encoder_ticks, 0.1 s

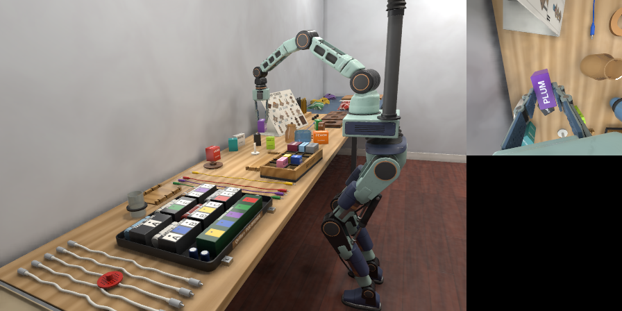R joints 14 49 -5 71 4 59 60, 622 -182 901, 1 -1 -100, -98 -19 -1, 39. Torso joints 344. Base. Camera -113 1588 1235, 46 -85 -28, -89 -46 -7
2211,2610,1996,2854,2092,2719,2730,39,344,0,0,2048

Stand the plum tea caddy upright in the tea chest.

2186,2545,1990,2923,2092,2722,2758,33,344,0,0,2048
